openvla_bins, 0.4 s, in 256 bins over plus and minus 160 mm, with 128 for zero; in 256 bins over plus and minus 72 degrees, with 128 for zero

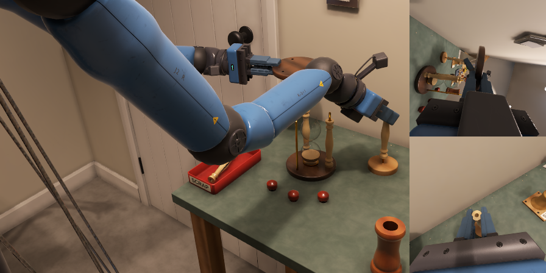R 406 -47 1086, 78 32 54, 38 45 -81, 18. L 179 -176 1236, 89 14 -43, -12 -85 -52, 13. Base. Camera 718, -12 -84 -52

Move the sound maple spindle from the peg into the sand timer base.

110 79 99 128 125 126 0 128 128 128 128 128 128 1 128 128 128
